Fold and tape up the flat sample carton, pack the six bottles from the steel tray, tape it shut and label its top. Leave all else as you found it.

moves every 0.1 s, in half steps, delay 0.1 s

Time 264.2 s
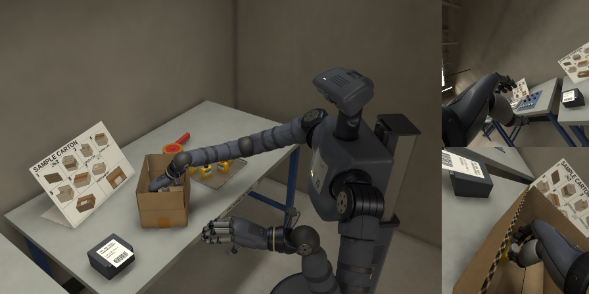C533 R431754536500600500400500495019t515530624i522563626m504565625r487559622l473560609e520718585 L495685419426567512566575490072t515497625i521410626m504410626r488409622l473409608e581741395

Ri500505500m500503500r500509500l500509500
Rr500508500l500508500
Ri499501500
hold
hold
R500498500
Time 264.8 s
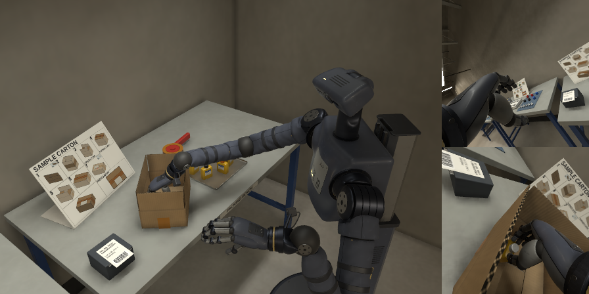C533 R431754536500600500400500495029t515525624i521569626m504569625r487570622l473571609e520718585 L495685419426567512566575490072t515497625i521410626m504410626r488409622l473409608e581741395

R500474500e493484506
R500434500
R500402502
R502392500
R509400510498500500500t500499500i500501500m500502500r501501500l500502500
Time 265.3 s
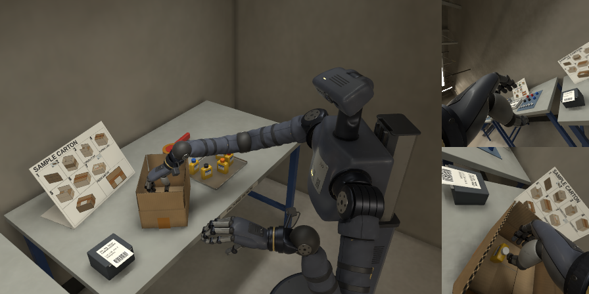C533 R431739537499600500400499495029t515525624i521569626m504569625r487570622l473571609e517713586 L495685419426567512566575490072t515497625i521410626m504410626r488409622l473409608e581741395

R519416526494502501500
R533436549489506505500t500495500i500505500m500505500r500505500l500505500
R547454571481510507500
R557470587478510510500t500493500i500507500m500506500r500507500l500506500e565514595
R562476591478510510500
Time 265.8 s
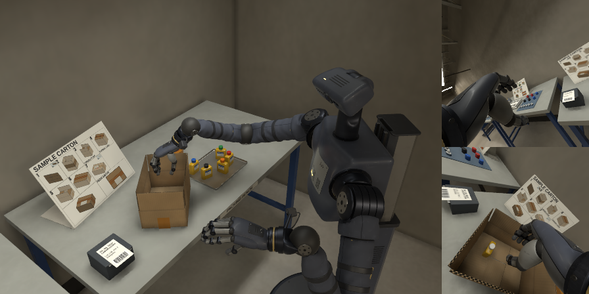C533 R439721548494599490400494500038t515521624i521574626m504574625r487574622l473576609e520709597 L495685419426567512566575490072t515497625i521410626m504410626r488409622l473409608e581741395

R565482595478510510500t500494500i500506500m500506500r500506500l500506500
R563488595479510507500
R561492594487506505500t500497500
R558494591498500500500
R557500587503496497500
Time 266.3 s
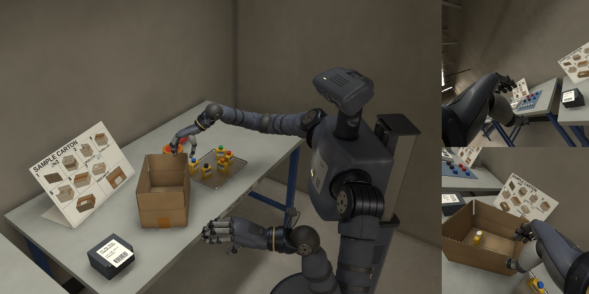C533 R455716572485596476401487509051t515514624i521580626m504580625r487581622l473583609e544710621 L495685419426567512566575490072t515497625i521410626m504410626r488409622l473409608e581741395

R556504589505494497500
R556506589505494497500
R553506586505496497500e594410553
R549508578506496499500e589370543
R539510564506494499500e573332527
